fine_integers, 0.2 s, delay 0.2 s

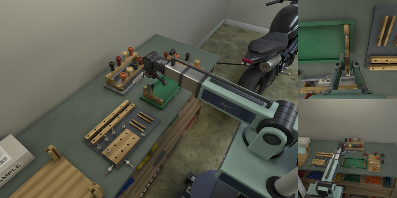R 656 -43 956, 1 0 -100, 0 100 0, 11. Base. Camera 210 593 1732, 40 -55 -74, -81 -58 -1
65636,-4320,95600,18,31352,-29,1115,0,0,0

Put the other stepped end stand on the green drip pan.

65633,-4325,94498,15,31353,-31,28,-27,-1,-2
